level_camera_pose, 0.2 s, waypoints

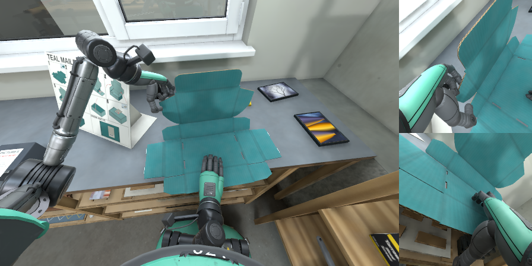R 18 509 173, 6 91 41, 8 -42 91, 96, tips 15 -37 106, 21 130 107, 4 130 108, -13 131 105, -31 125 83. L -115 296 346, 18 97 -19, -39 -10 -91, 27, tips 16 -17 107, 17 -73 106, 6 -43 74, -10 -40 66, -22 -39 60. Base. Head 6 43. Camera 1252, -1 79 62, 100 2 0
R505627293506591541508458591096t500500500i500500500m500500500r500500500l500500500 L471574337518597481461490409027t500500500i500500500m500500500r500500500l500500500 B500500500 E500500

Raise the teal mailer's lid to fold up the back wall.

R504628293506592540508460591096t501501499i500498501m501496502 L471575328516596477446490416026i500501500m501499502
